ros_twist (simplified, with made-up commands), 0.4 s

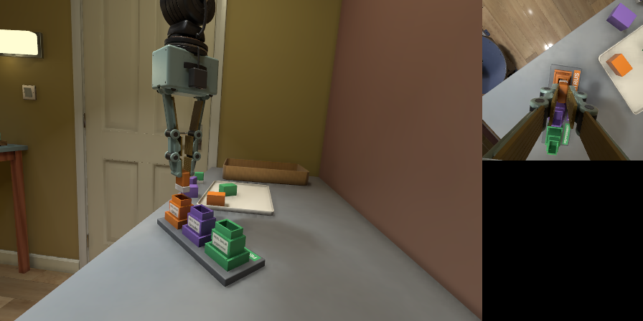R 702 74 151, 1 0 -100, 100 -2 1, 17. Base. Camera 441 -385 252, 69 71 -15, 72 -69 8

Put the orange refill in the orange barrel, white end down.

twist: {linear: {x: -0.002, y: 0.001, z: -0.004}, angular: {x: 0.00, y: 0.00, z: 0.00}}
gripper: {position: 0.008}
cmd_vel: {linear: {x: 0.000, y: 0.000}, angular: {z: 0.000}}
